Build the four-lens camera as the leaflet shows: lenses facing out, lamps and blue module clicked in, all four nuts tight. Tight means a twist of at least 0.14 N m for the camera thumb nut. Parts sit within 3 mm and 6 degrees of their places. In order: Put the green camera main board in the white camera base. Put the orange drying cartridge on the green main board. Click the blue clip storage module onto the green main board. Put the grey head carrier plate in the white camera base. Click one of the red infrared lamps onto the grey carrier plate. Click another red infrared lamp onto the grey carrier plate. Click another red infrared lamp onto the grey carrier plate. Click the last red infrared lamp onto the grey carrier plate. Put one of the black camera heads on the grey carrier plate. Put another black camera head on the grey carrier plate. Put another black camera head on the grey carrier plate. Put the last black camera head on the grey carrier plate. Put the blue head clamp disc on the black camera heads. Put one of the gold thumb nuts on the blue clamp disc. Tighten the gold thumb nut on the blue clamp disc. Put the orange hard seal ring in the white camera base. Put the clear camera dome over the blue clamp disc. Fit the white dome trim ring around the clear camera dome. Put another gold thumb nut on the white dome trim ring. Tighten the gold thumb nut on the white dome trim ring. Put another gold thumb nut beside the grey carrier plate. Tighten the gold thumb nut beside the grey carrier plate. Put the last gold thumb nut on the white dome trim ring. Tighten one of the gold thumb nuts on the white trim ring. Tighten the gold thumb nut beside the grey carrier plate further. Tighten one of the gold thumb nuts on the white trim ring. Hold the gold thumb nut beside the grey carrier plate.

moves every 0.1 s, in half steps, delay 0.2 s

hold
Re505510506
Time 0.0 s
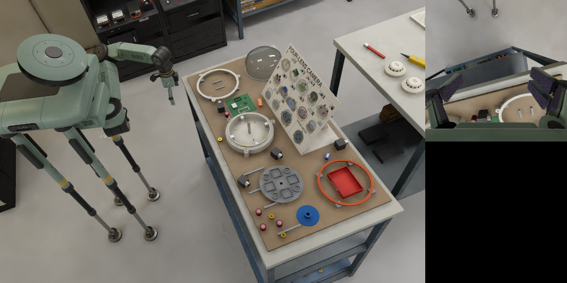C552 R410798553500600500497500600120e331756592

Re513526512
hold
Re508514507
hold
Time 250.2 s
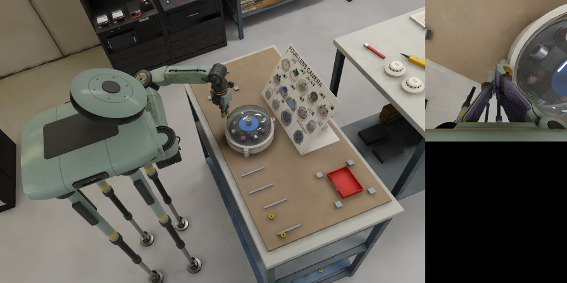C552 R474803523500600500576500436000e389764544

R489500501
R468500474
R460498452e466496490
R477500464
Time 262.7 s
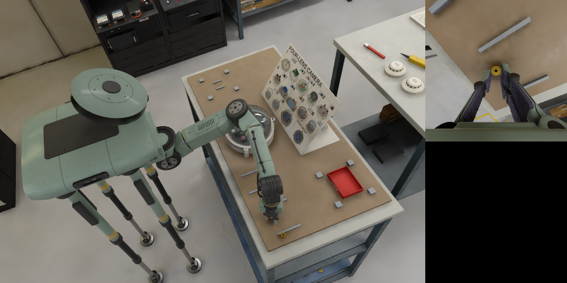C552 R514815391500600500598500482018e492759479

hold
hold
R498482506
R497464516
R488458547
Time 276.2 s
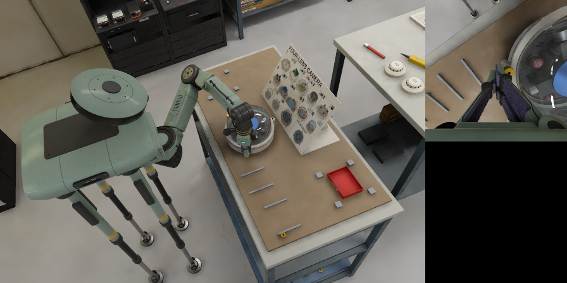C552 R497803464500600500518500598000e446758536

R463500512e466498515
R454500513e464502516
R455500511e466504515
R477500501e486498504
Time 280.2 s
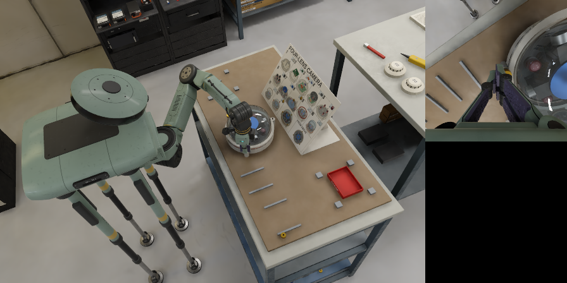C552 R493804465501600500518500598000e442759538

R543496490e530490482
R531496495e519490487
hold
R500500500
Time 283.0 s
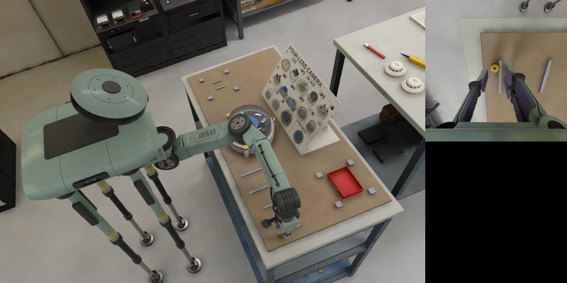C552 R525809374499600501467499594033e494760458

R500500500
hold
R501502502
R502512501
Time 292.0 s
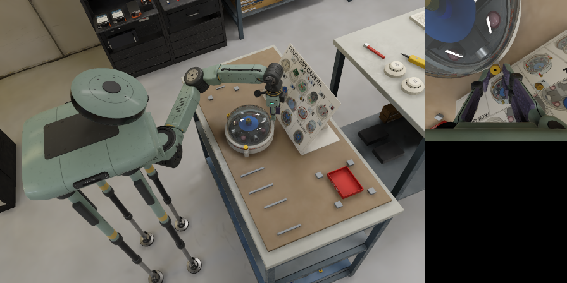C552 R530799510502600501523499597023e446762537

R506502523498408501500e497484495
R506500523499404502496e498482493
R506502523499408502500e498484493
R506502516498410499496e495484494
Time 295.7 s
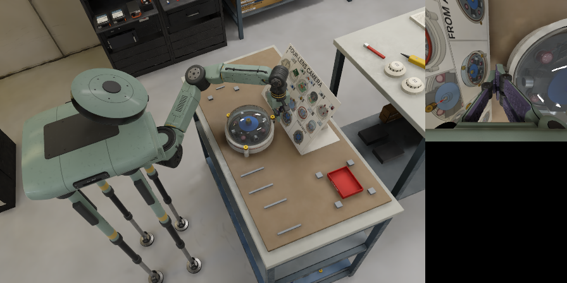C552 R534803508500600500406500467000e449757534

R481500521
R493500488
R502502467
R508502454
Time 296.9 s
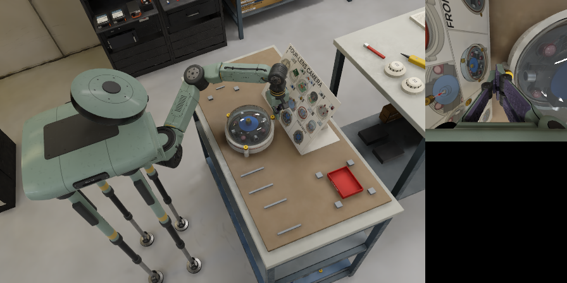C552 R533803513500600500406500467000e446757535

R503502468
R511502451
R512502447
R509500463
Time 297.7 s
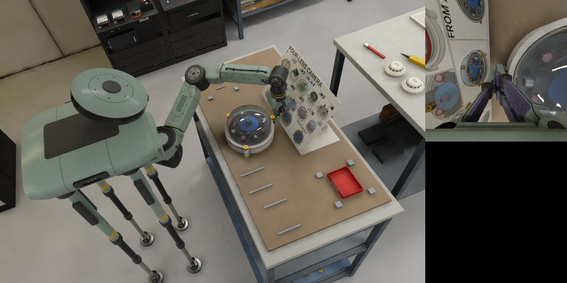C552 R534803509500600500406500467000e448757535

R483500520
R496500486
R504502466
R509502450
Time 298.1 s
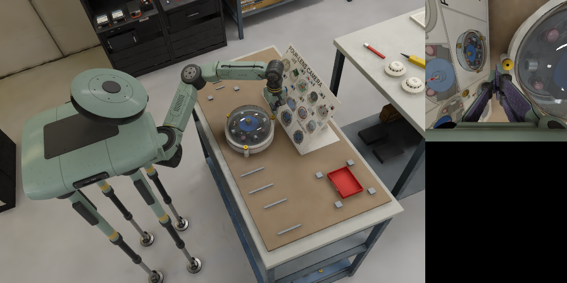C552 R531803517501600500406500466000e444757537

R512500447
R509500463
R507500485
R497500522e498498501
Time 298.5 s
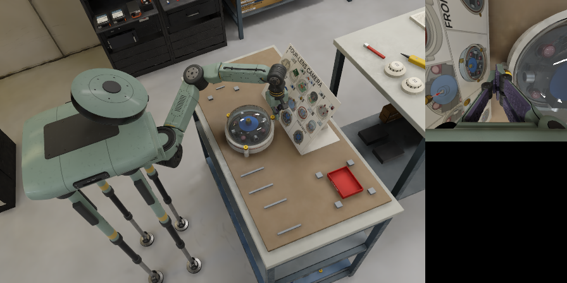C552 R534804509501600500406501466000e448757534

R484500552e476498511
R479500550
R482500520
R493500488
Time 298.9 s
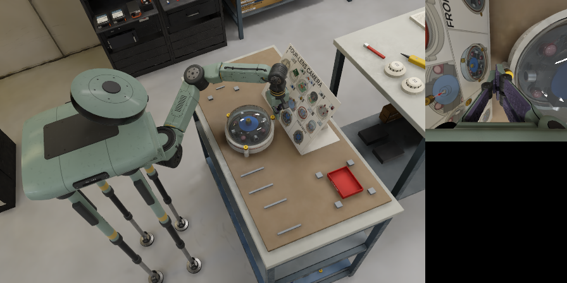C552 R533803513500600500406500467000e446757535

R502500465
R508500452
R510500447
R509500463
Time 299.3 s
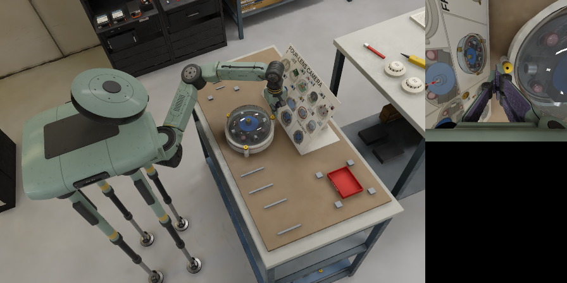C552 R532803514501600500406501466000e445757536

R508500488
R497500522
R484500552e478500512
R479500550e469498514
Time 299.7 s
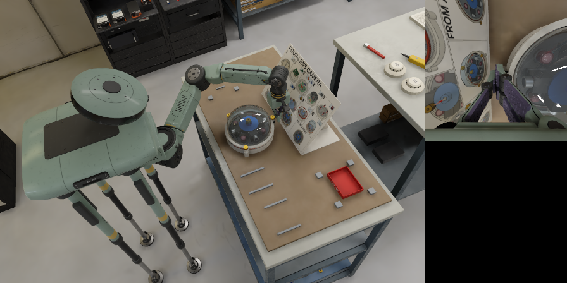C552 R534803508500600500406500467000e449757534

R483500520
R495502488
R503502468
R509502450
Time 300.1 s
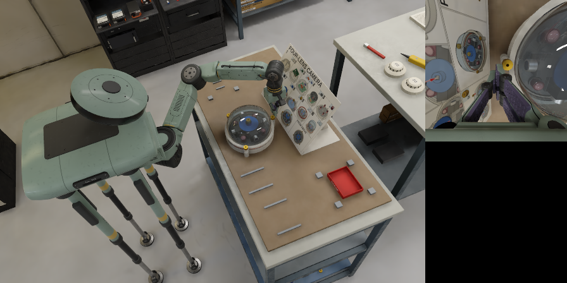C552 R531803516501600500406501466000e444757537

R512500447
R509500463
R506500487
R498498520
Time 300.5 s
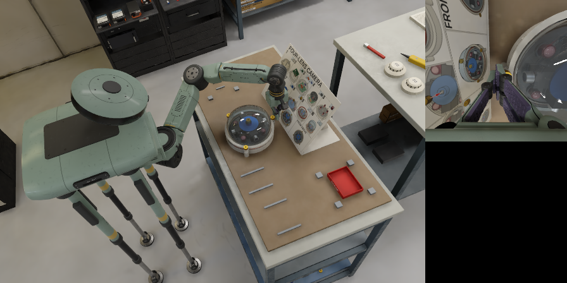C552 R533804510501600500406501466000e447757535

R486498552e478498512
R481498555
R489498528
hold
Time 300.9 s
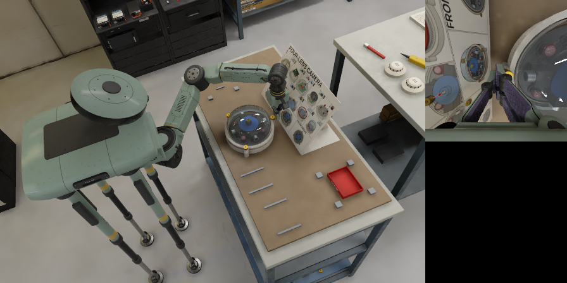C552 R533803513500600500406500467000e446757535

R501500498
hold
R500492500500502500510
R501480498500506500507
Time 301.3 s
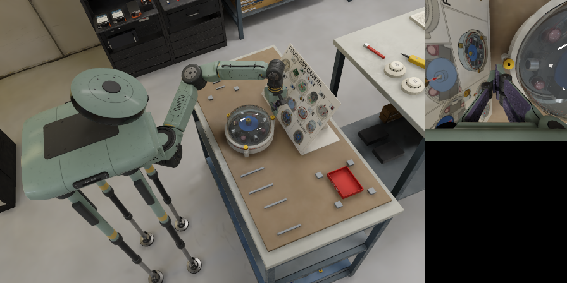C552 R531803517500600500406500467000e444757536

R499476496500524500510
R498484493500552500500
R498496491500572500510e506510502
R498500487500584500500e506512502
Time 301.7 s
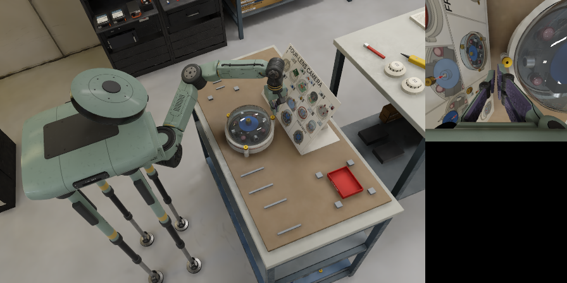C552 R531799516500600500402500478007e445757536

R498500487500584500505e508514502
R498500487500584500500e507518504
R497500489500582500506e507516504
R497500489500584500500e505516504
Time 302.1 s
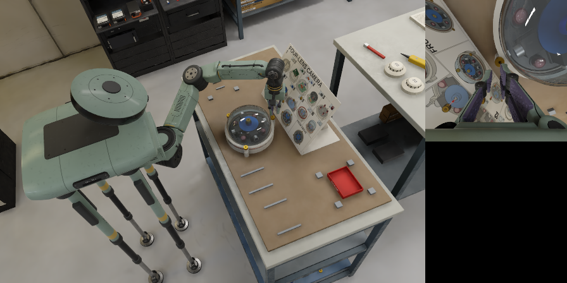C552 R531799514500600500407500537019e446760537

R498502487500582500506e508518502
R497508489500578500500e505520504
R497514491500560500500
R495520494500532500500
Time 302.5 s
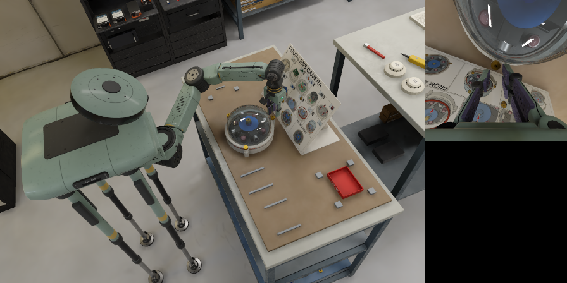C552 R530799512500600500439500579027e447763537

R495520496
R496510499500502500500
hold
R500500500
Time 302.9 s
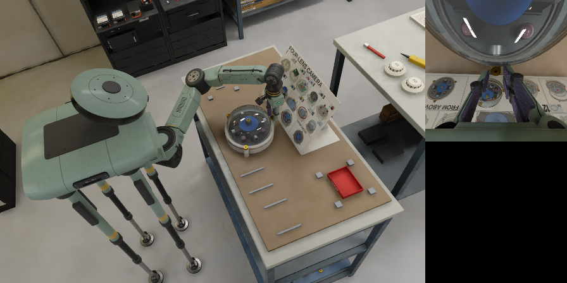C552 R529803510500600500464500593028e447767539

hold
R502500501500500500481
hold
R500500500
hold
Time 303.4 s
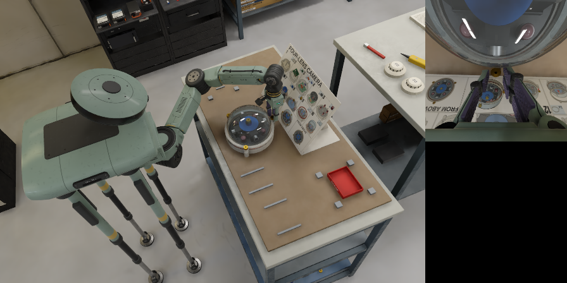C552 R529803510500600500464500593024e447767539

hold
hold
hold
hold
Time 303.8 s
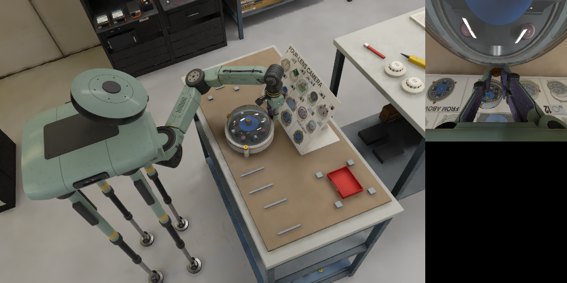C552 R529803510500600500464500593018e447767539

hold
hold
R501500498500526500500e495480496
R501500496500552500500e495476494
R501500496500562500500
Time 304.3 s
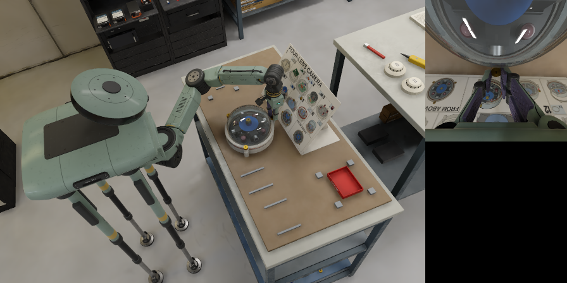C552 R529803510500600500464500593018e447767539

R501500496500564500500
R501500496500564500500
R501500496500558500500e504508501
R501500498500538500500
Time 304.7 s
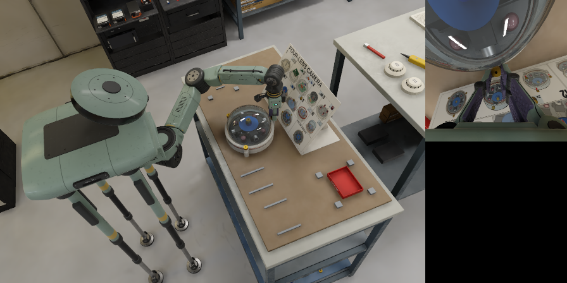C552 R529803510500600500505500600018e447765538

hold
hold
hold
R500500500500500500510
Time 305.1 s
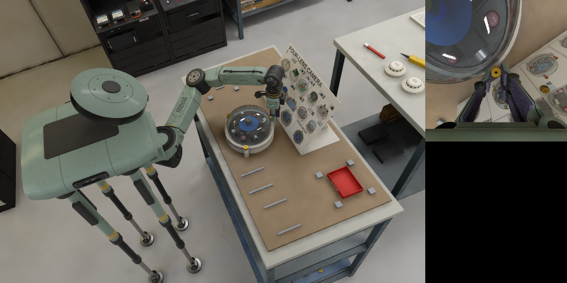C552 R529803509500600500532500595018e448767538

R500500500500500500508
hold
hold
hold
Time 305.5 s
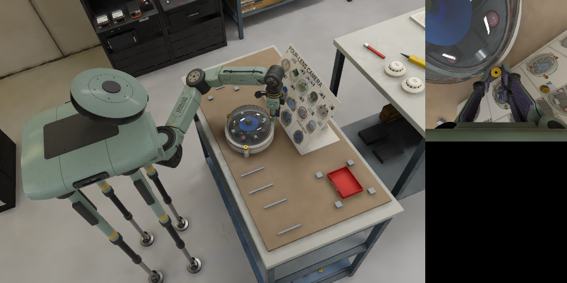C552 R529803509500600500533500595024e448767538

hold
R500500500500478500500
R501500502500442500500
R501500504500416500500e492482498
R500500506500408500500
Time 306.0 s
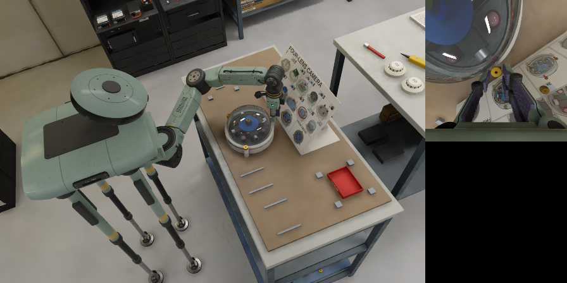C552 R529803509500600500527500596026e448766538

R498500506500424500500
R499500502500462500500
R500500500500490500484
hold
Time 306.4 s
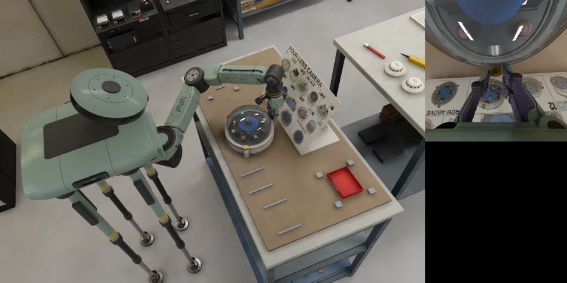C552 R529803510500600500465500594026e446763538

hold
hold
hold
hold
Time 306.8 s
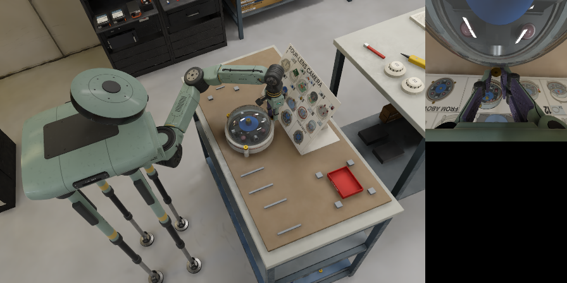C552 R529803510500600500464500593018e446763538

hold
hold
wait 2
R501500498500526500500e500500500
R501500498500552500500
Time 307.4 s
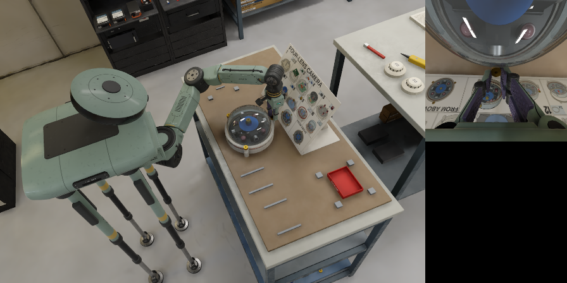C552 R529803510500600500464500593018e446763538

R501500496500564500500
R501498496500564500500e504510501
R499498496500564500500
R499498498500560500500
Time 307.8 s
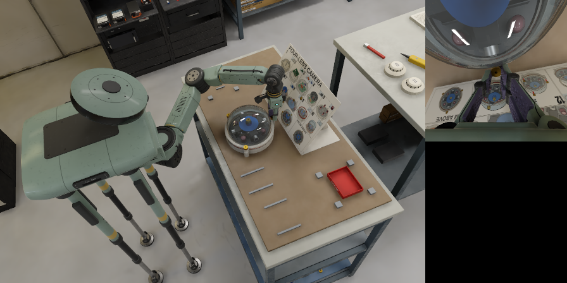C552 R530803510500600500499500600018e447765538

R499498498500538500500
hold
R500498500
hold
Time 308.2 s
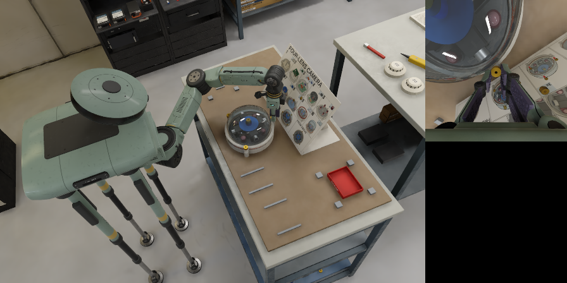C552 R530803509500600500532500595018e448767538

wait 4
R499496502
hold
hold
R500500500
hold
hold
hold
R500500500500500500510
R500500500500500500508
hold
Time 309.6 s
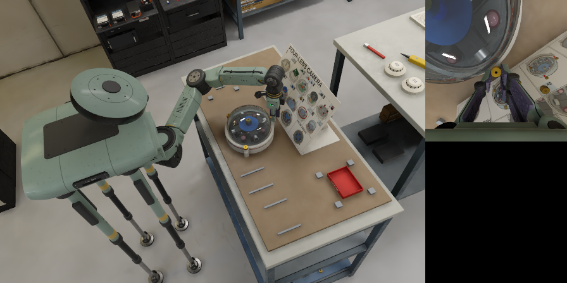C552 R530803509500600500532500595018e448767539

hold
R500500500500486500500e492482498
R499498504500452500500e485460493
R498496506500420500500
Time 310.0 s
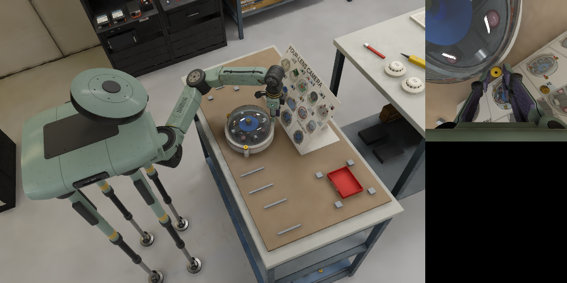C552 R530803509500600500528500596026e448766538

R500498506500408500500
R501500504500420500500
R499500502500454500500
R498498499501486498484
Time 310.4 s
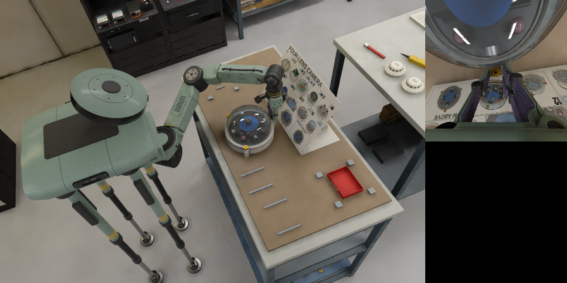C552 R530803510500600500470500595026e446761537

R500500500
hold
hold
hold
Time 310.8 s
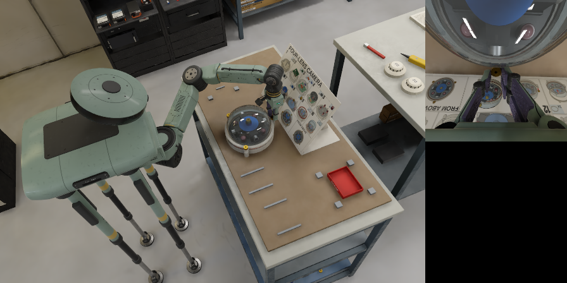C552 R529803510500600500464500593019e445760537

hold
hold
hold
hold
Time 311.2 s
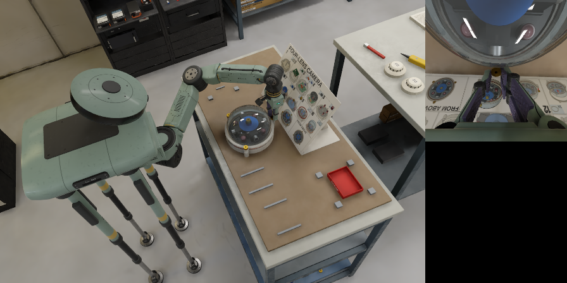C552 R529803510500600500464500593018e445760537

hold
R500500500500526500500
R501500498500552500500
R499500498500564500500e508514502
R499500496500566500500
R499500498500564500500
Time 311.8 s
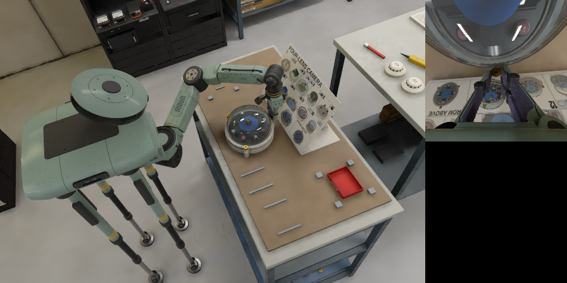C552 R529803510500600500480500598018e446762538

R499500498500560500500e504508501
R499500498500540500500
hold
hold
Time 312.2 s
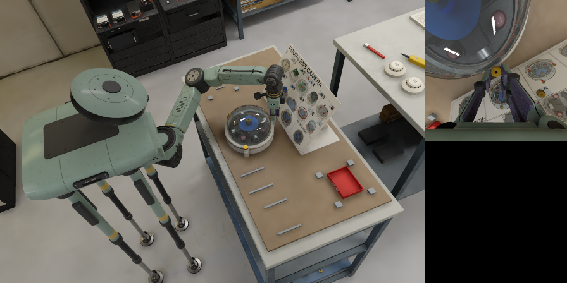C552 R529803509500600500530500596018e447765538

hold
R500500500500500500510
R500500500500500500508
hold
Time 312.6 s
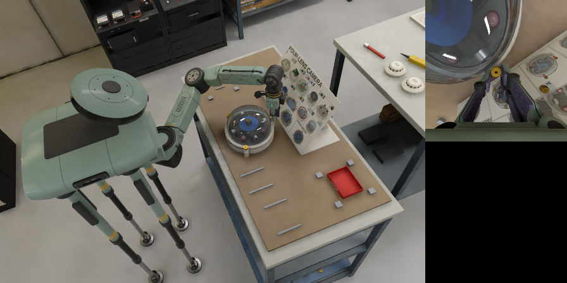C552 R529803509500600500532500595018e447765538

hold
R499500502500480500500
R501500504500442500500
R501500504500414500500e495480496
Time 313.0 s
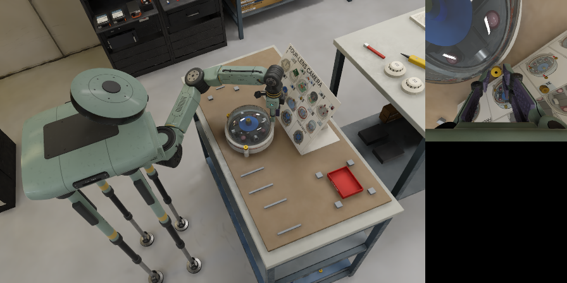C552 R529803509500600500532500595027e447765538

R499500504499406502500
R499500504499426502500
R499500504500464500500
R499500502500490500483
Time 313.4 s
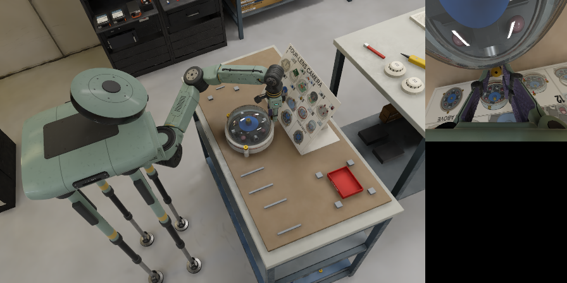C552 R529803510500600500480500598026e446762538

hold
hold
hold
hold
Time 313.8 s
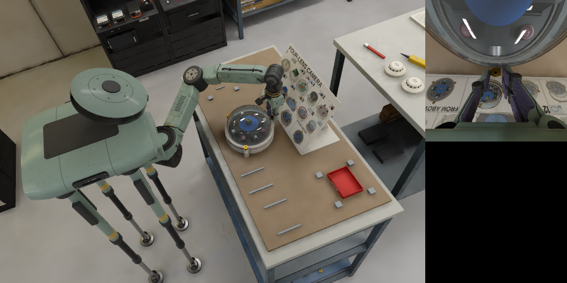C552 R529803510500600500464500593020e446761538

hold
hold
hold
hold
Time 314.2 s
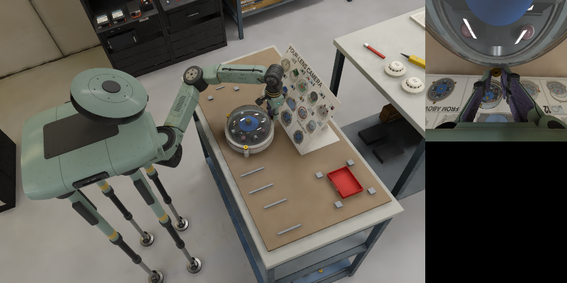C552 R529803510500600500464500593019e446761538

hold
R501500498500526500500e500502500
R501500496500552500500
R501500496500564500500
R501500496500562500500e504510501
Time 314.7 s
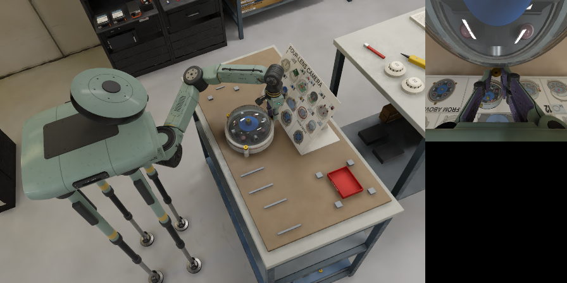C552 R529803510500600500470500595019e446761538

R501500496500548500500
R501500498500532500500
R501500498501526498500
R501500498501524498500
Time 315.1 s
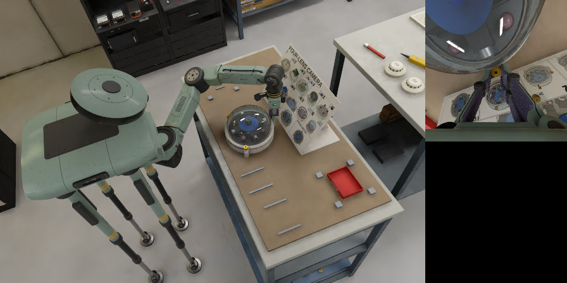C552 R529803509499600500510500599019e447764538

R501500498500522500500
R499500498500520500500
R499500498500514500500
hold
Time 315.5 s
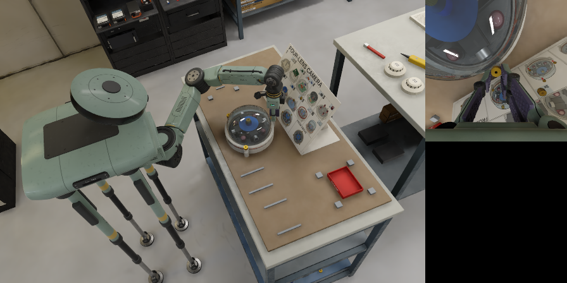C552 R529803509500600500526500596019e447765538

hold
R500500500499502502510
R500500500499502502508
R500500500500500500500
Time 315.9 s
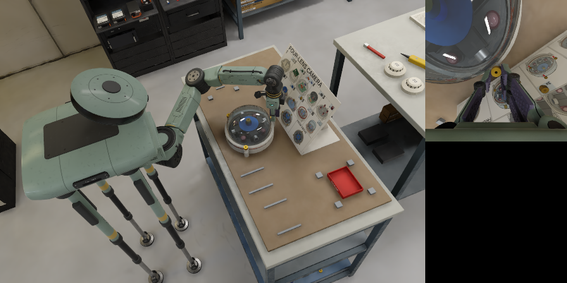C552 R529803509500600500532500595019e447766538

hold
R500496500
R504478501
R506456500e506472487
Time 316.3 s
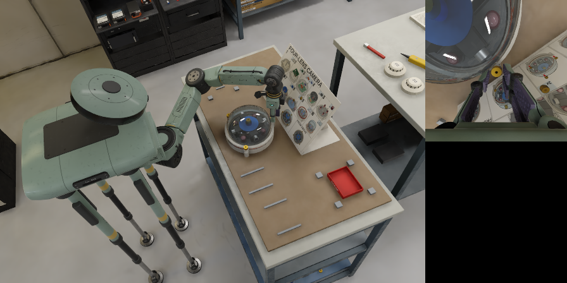C552 R529803509500600500532500595027e447766538

R502432492500508500500e505462483
R489418480500520500500e505462483
R470418460500538500500e498466487
R452432444500554500500e492474493
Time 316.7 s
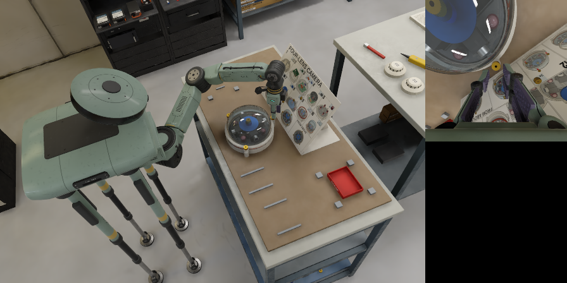C552 R530792508500600500536500593027e449759535

R441454432500564500500e487488500
R438474429500566500500e481484501
R437490427499568502500e477482501
R435500426499570502500e486494504
